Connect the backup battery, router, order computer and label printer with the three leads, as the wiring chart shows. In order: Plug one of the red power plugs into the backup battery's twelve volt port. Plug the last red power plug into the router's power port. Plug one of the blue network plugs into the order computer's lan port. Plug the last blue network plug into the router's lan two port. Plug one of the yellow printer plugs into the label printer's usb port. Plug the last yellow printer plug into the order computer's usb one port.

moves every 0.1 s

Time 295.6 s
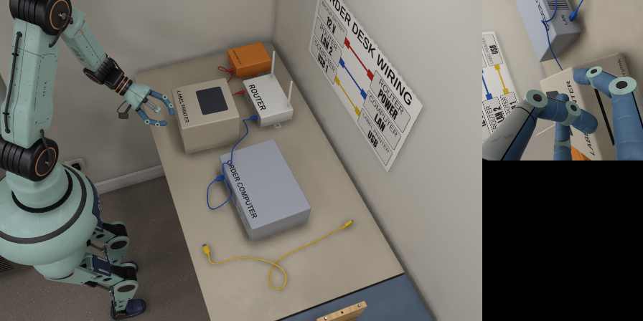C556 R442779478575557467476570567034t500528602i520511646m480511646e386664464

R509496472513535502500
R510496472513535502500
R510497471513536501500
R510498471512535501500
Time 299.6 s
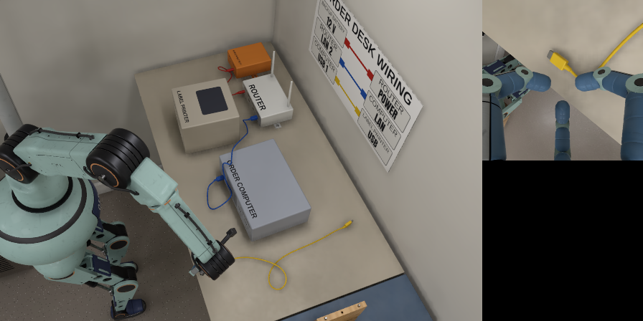C556 R476817377485590541531544415032t500476633i521512632m479512632e435695381

hold
hold
Rt500507502
Rt500509506
Rt500515499
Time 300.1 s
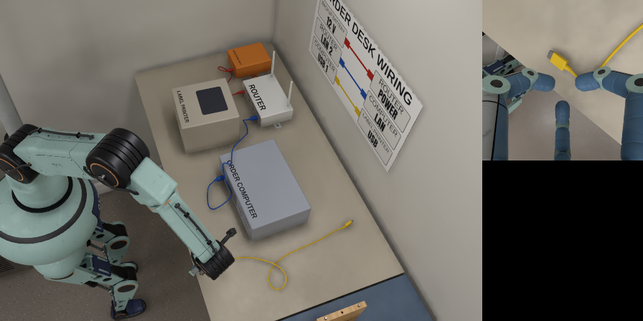C556 R476817377485590541531544415028t500483637i521512632m479512632e435695381

Rt500520489
Rt500520488
Rt500519487
Rt500517485
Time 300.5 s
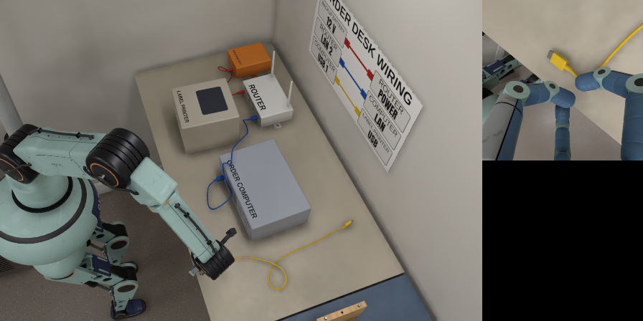C556 R476817377485590541531544415022t500509621i521512632m479512632e435695381

Rt500516484
Rt500514484
Rt500511487
hold
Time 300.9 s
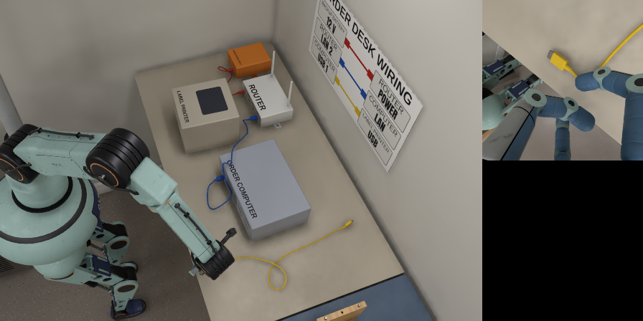C556 R476817377485590541531544415034t500526602i521512632m479512632e435695381

hold
R501508511494496498500t500501499
R501517520489493495500t500500501
R501520517491494496500
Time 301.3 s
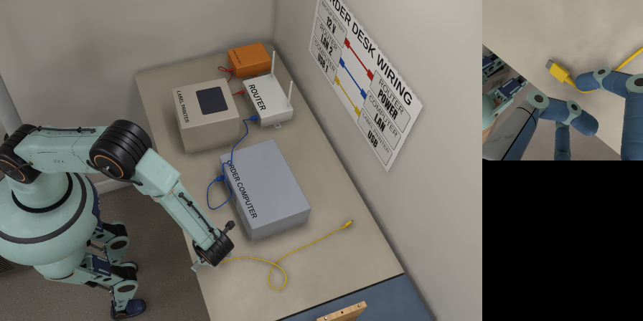C556 R476822382487594531538534414035t500528601i521512632m479512632e437694385

R500518507t500500502
R500512501
hold
R500500500
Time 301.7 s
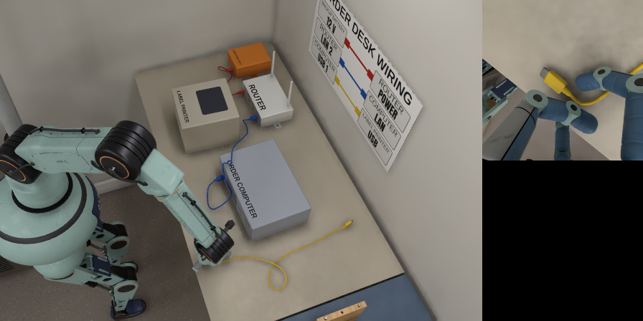C556 R476826382487595530539533414035t500528602i521512632m479512632e438696387

hold
Ri493496502m507496502
hold
Ri493496502m507496502
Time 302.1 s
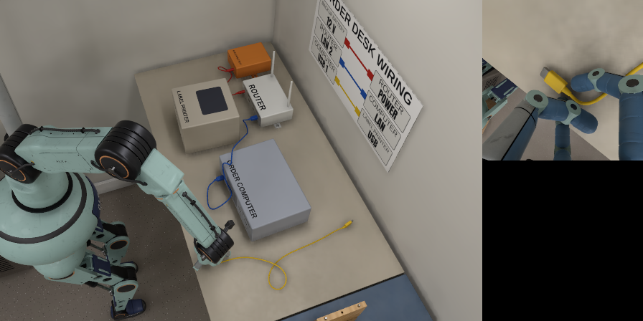C556 R476826382487595530539532414029t500528602i517509634m483510634e438696387

Ri491495499m509495499
Ri491495498m509495498
Ri490495496m510495496
Rt500500498i490494495m510495495
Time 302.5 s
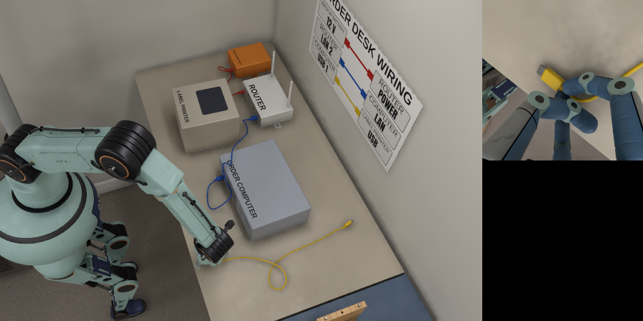C556 R476826382487595530539532414015t500528602i508504634m492504634e438696387

Ri489495495m510495495
Rm510497495
Ri490499494
Rt500500501i490499494m511499494
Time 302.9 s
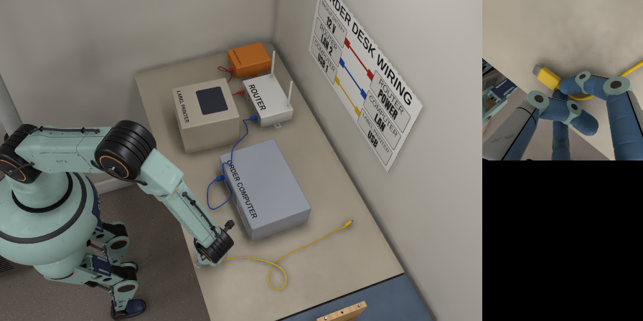C556 R476826382487595530539532414013t500528600i507501634m492501634e438696387

hold
Rt500500502
R500498500
R500491500
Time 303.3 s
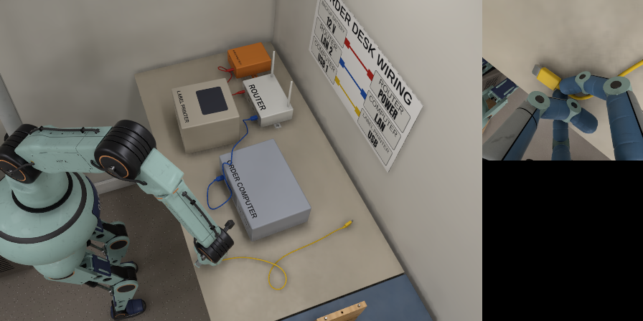C556 R476825382487595530539532414013t500528603i507501634m492501634e438696387

R500482500
R500475500
R500474500
R500484500
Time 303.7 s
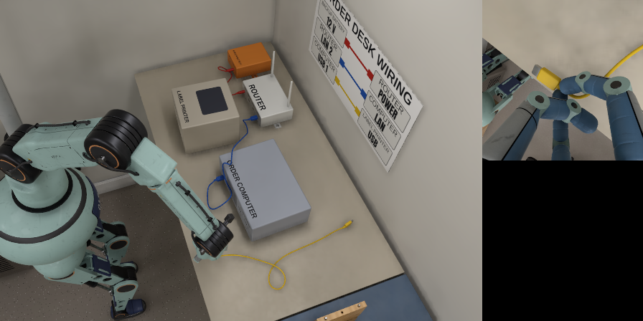C556 R476815382487595530539532414013t500528603i507501634m492501634e435689388

R500495500
hold
hold
R500495499
R501486496
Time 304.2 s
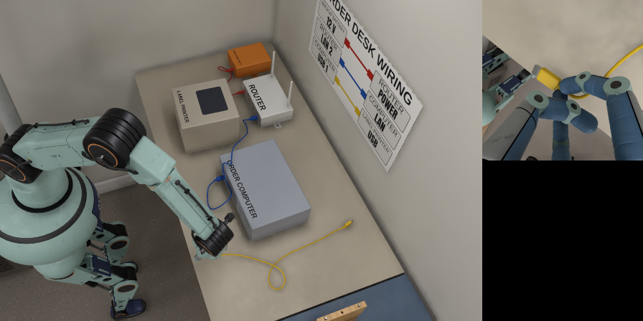C556 R476814382487595530539532414013t500528603i507501634m492501634e434688389

R502469491
R502454486501498501500
R500449483502489501500
R499453483501478501500
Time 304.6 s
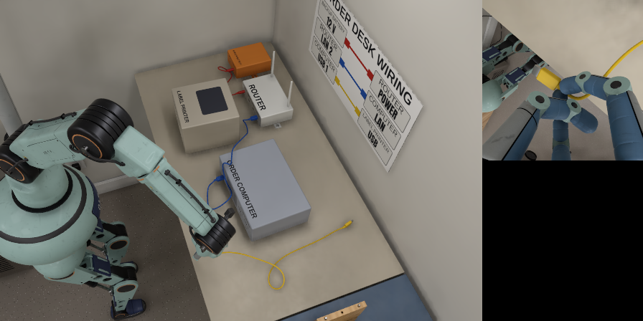C556 R477796377485594530544534417013t500528603i507501634m492501634e428680389

R498456483501470501500
R497459483501467501500
R495460482501466502500
R494460481500466502500
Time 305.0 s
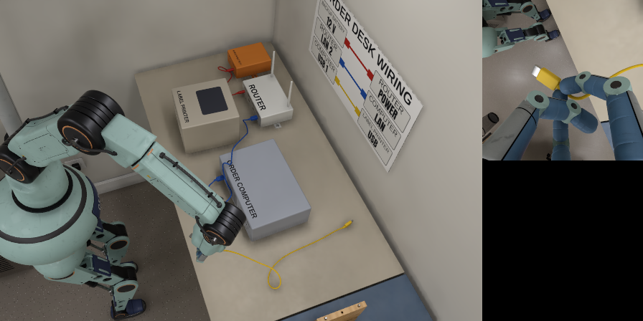C556 R475778369472594520577535447013t500528603i507501634m492501634e425676390

R492462481500466502500
R491462480500466502500
R490463479500466501500
R489464478500466501500
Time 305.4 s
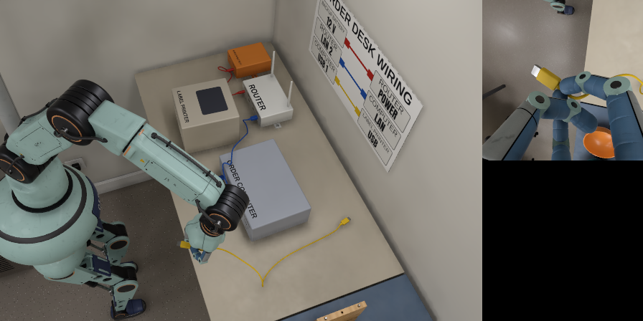C556 R471761360465593503593536491013t500528603i507501634m492501634e420671393

R487465478500466502500
R486465477500466502500
R486466477499467502500
R485466476499467501500
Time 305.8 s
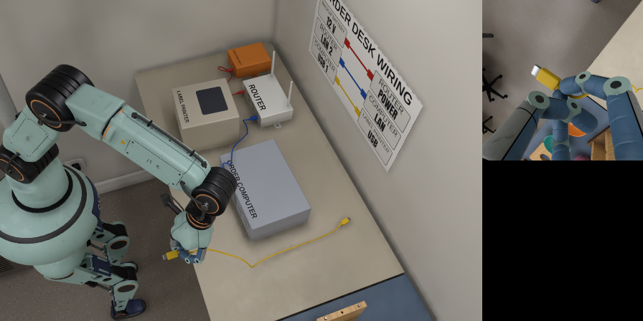C556 R465745349466593485585537537013t500528603i507501634m492501634e411664396

R483467475499466501500
R481468474499466501500
R480468474499466501500
R479469473499467501500
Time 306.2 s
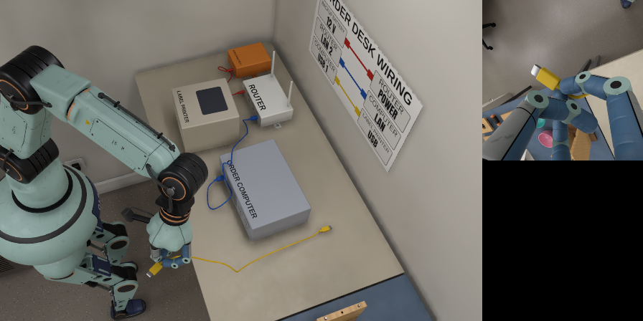C556 R457731337477592469555539574013t500528603i507501634m492501634e398655400

R478470473499467501500
R478471473499467501500
R481477478499473500500
R486484484499481500500
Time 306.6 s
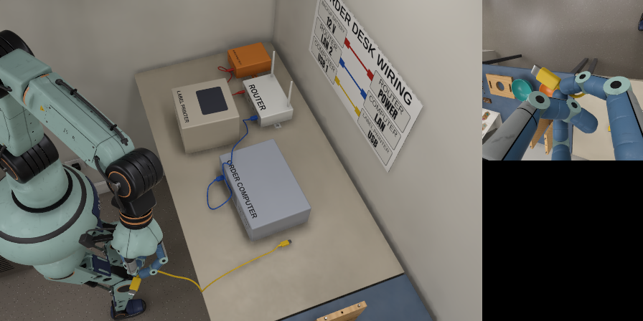C556 R448719326493592461517540590013t500528603i507501634m492501634e386650405

R493491491499490500500
R498498498499497500500
hold
hold
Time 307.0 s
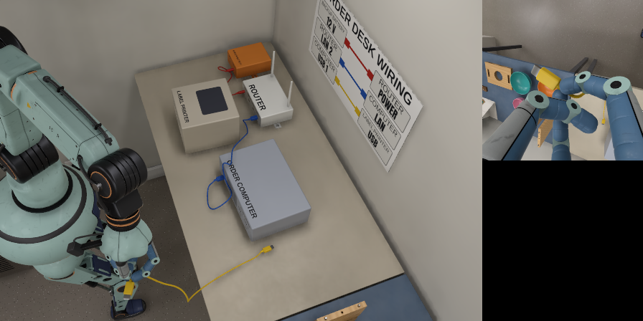C556 R446717323497591459508541591013t500528603i507501634m492501634e383649406

hold
hold
hold
hold
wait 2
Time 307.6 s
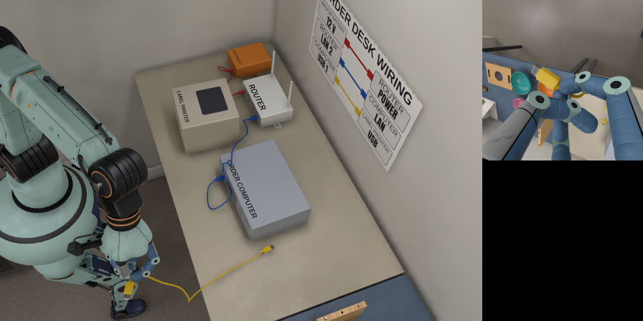C556 R446717323497591459508541591013t500528603i507501634m492501634e383649406

R497499497
R493499494
R485498488
R477496482
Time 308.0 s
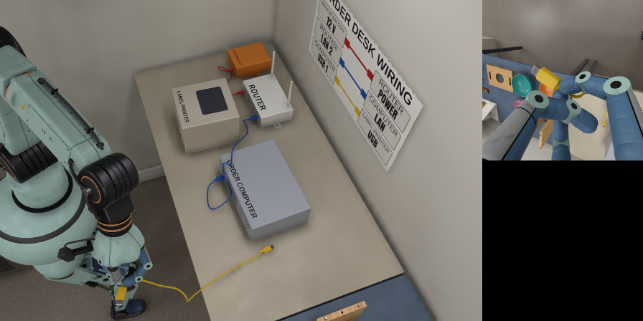C556 R442716319497591459508541591013t500528603i507501634m492501634e382649406

R467489477
R466484481
R491482507
R523483536500499501500
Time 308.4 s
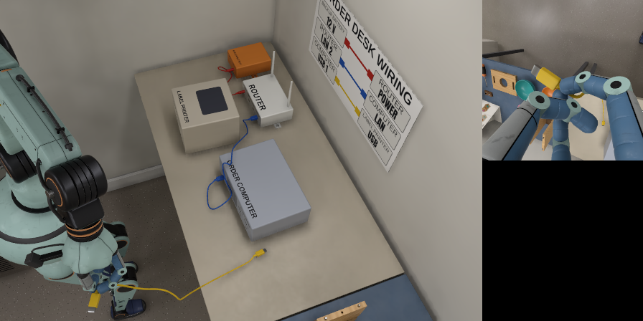C556 R434709318497591459508541591013t500528603i507501634m492501634e378648407

R541485550500497501500
R544487550500494501500
R543488550501491500500
R541490552502489500500
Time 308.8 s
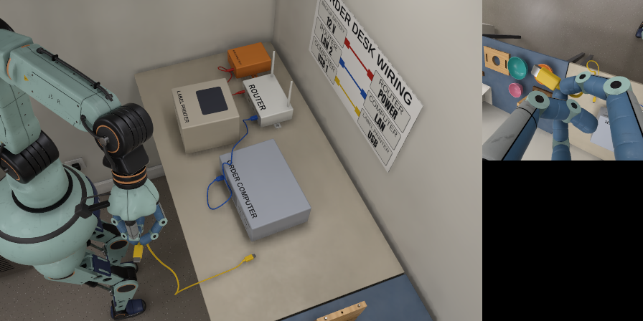C556 R453704340500591459498541591013t500528603i507501634m492501634e379648412

R538493555501487500500
R534497558501485500500
R527502562502484500500
R519507563502483500500
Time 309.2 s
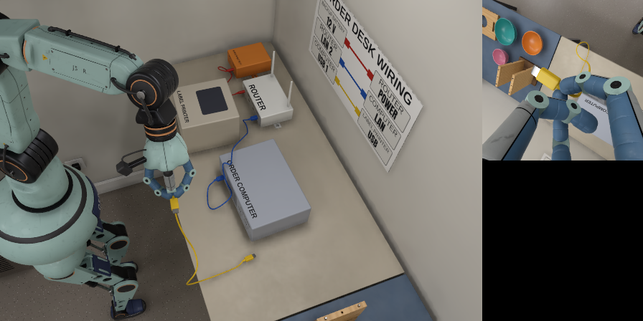C556 R467703366509592461478540589013t500528603i507501634m492501634e378648415

R511512564502482500500
R505516566502481500500
R501519566502480500500
R499520564502480501500
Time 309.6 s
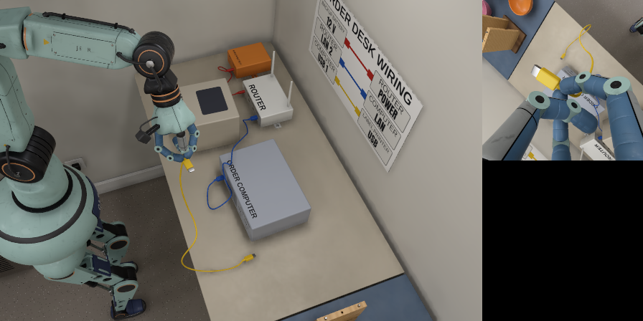C556 R469710394519592466454539579013t500528603i507501634m492501634e371647418

R499520564502480501500
R499520565502479501500
R497522564502479501500
R495525562502479501500
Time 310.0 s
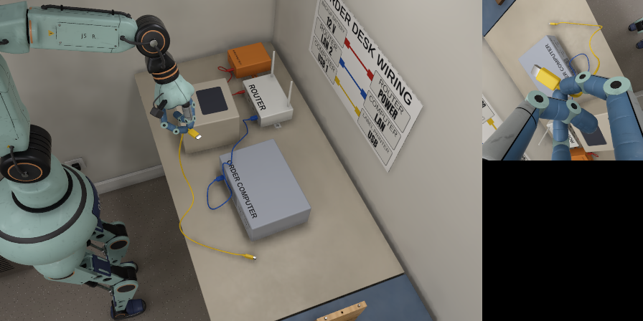C556 R468719422527593473431538562013t500528603i507501634m492501634e368647418

R491528561502478501500
R488531558502478501500
R484535555502479501500
R481539552502479502500
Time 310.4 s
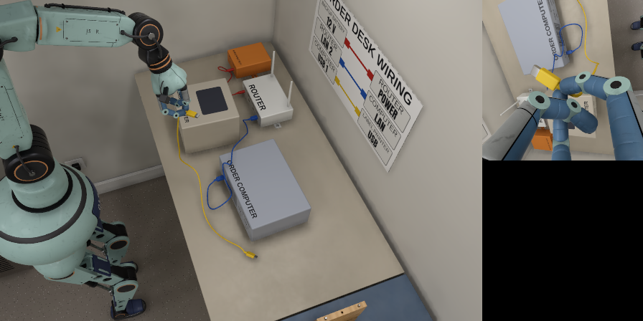C556 R462733447532593483415536538013t500528603i507501634m492501634e369647418

R478541549501479502500
R476543547501480501500
R475544546502481501500
R474545546501481502500
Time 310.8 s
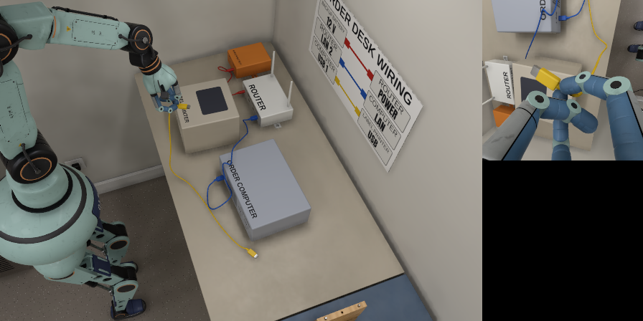C556 R452752468534594493407534512013t500528603i507501634m492501634e374647422

R474545544501482502500
R475545544501483501500
R475548541501484501500
R475551538501485502500
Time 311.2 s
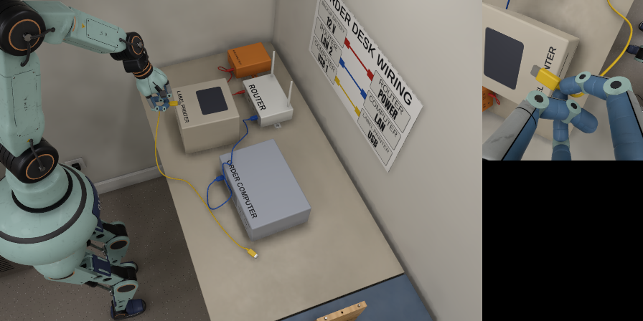C556 R441772486533594501406533489013t500528603i507501634m492501634e382651434

R477553535501487502500
R478556532501488501500
R478559528501491500500
R479559524501495501500
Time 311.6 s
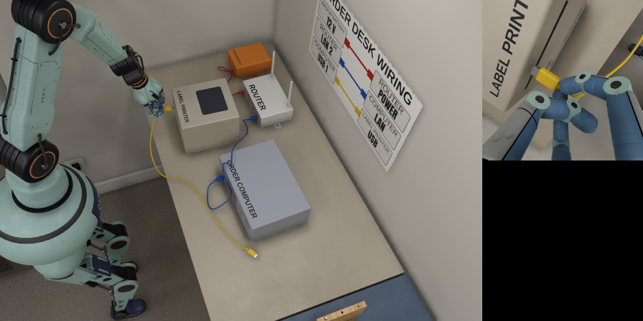C556 R432796500532595505409532475013t500528603i507501634m492501634e391660453

R480556521
R483549517
R489532511
R494517506
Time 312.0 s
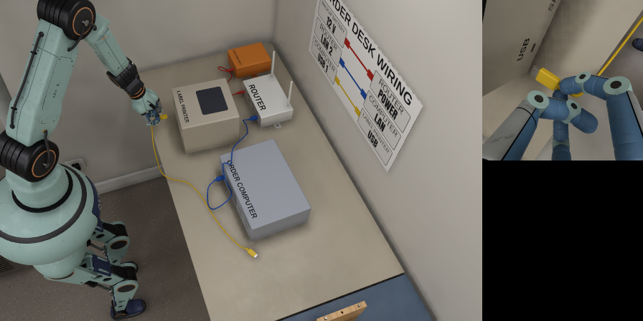C556 R426814506531595506409531474013t500528603i507501634m492501634e396673470

hold
R499502500
hold
hold
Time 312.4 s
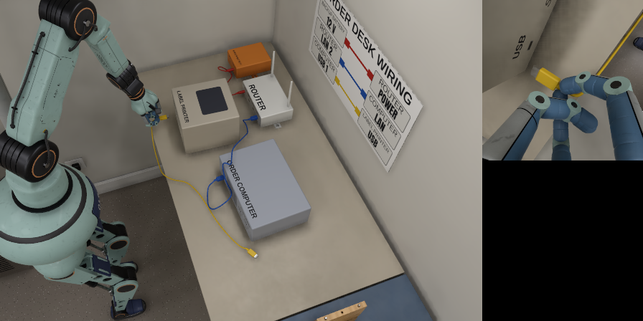C556 R426815506531595507409531474013t500528603i507501634m492501634e396674471

R505506499501500500500
R510512498502501501500
R512514498
R510512499501501501500
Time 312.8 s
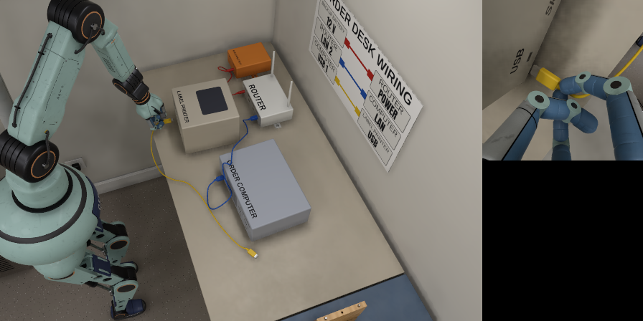C556 R430819506530595508408531476013t500528603i507501634m492501634e400677473

R507509499501501501500
R506506499
R504504500501500500500
R501501500
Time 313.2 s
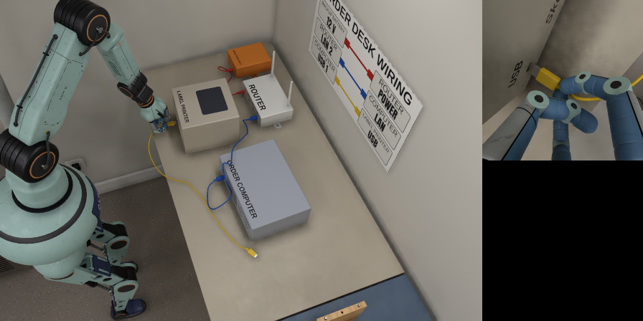C556 R432822505529595509408530477013t500528603i507501634m492501634e403680473

hold
hold
hold
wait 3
R501500501
